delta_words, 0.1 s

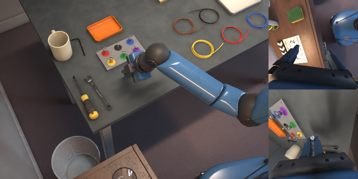R -8 921 569, -41 88 25, 32 39 -86, 13. L 259 839 -37, -22 97 4, 97 22 9, 94. Camera 989, 2 88 48, 100 -2 0

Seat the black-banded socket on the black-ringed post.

R left 3 up 3 away 14 tipaway 4 ccw 7 tipright 4 close 13 L right 0
